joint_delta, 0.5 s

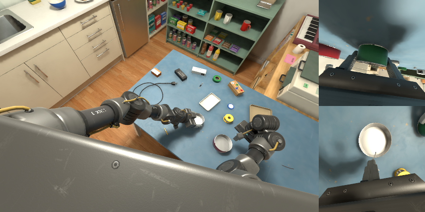R joints 15 -6 44 85 -54 -106 53, 428 -352 81, -7 11 -99, 65 76 4, 0. L joints 47 -7 -121 39 6 0 75, 518 -138 26, 35 -68 -64, 89 45 0, 78. Torso joints 945. Base. Camera 114 15 843, 48 12 -87, 24 -97 0

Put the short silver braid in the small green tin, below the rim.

R545464378403585520600500 L499498500495499503500494 B500500500
